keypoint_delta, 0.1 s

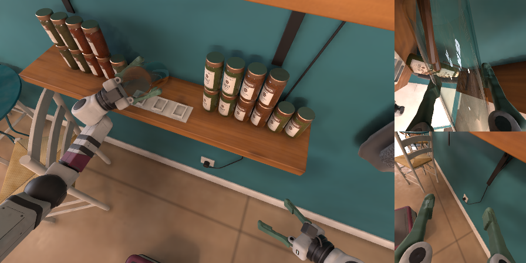R 239 647 105, -52 50 70, 83 10 55, 100. L -134 426 441, 88 -32 35, -47 -68 56, 84. Camera 1479, 1 86 52, 100 -1 0

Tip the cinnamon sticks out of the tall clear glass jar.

R499499500501501499501500499 L482493489505518500493490508
